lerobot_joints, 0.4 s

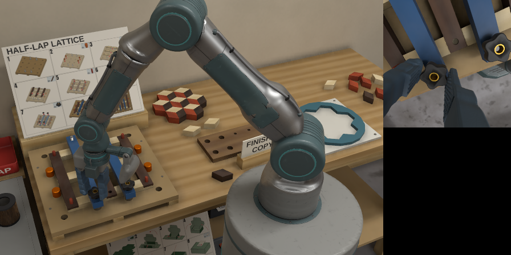R joints -55 39 111 -1 29 -84, 325 415 99, 1 -1 -100, -64 -77 0, 38. Torso joints 298. Base. Camera -655 604 1077, 72 -34 -60, -41 -91 2
{"j1.pos": -54.9, "j2.pos": 39.0, "j3.pos": 111.3, "j4.pos": -1.4, "j5.pos": 29.5, "j6.pos": -84.0, "grip.pos": 42, "t1.pos": 297.9, "forward.pos": 0.0, "left.pos": 0.0, "turn_left.pos": 0.0}

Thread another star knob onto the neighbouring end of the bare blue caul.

{"j1.pos": -56.4, "j2.pos": 40.1, "j3.pos": 109.2, "j4.pos": -0.3, "j5.pos": 30.8, "j6.pos": -31.6, "grip.pos": 36, "t1.pos": 297.9, "forward.pos": 0.0, "left.pos": 0.2, "turn_left.pos": 0.0}
